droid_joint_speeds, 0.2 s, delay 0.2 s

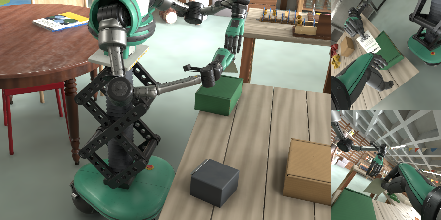R joints 21 38 -24 105 -52 50 103, 454 -38 1007, 17 83 -54, 13 52 84, 0, tips 15 41 124, 17 51 125, 6 45 63, -10 43 55, -22 42 51. L joints 54 42 -36 104 84 -101 -49, 449 173 990, 5 21 -98, 10 97 22, 51, tips 15 -14 124, 21 -80 125, 4 -80 125, -12 -81 122, -28 -83 109. Torso joints 278. Base. Camera 669 -1776 1710, -23 85 -48, 96 27 3

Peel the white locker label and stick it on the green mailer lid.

[-0.01, -0.01, 0.00, 0.00, 0.01, 0.00, -0.02, 1.00, 0.000, 0.000, 0.000, 0.000, 0.000, 0.000, 0.000, 0.000, 0.000, 0.000, 0.000, 0.000, 0.000, 0.000, 0.000, 0.00, 0.00, 0.00, -0.01, 0.00, 0.00, 0.00, 0.46, 0.000, 0.000, 0.000, 0.000, 0.000, 0.000, 0.000, 0.000, 0.000, 0.000, 0.000, 0.000, 0.000, 0.000, 0.000, 0.000, 0.000, 0.000, 0.00]
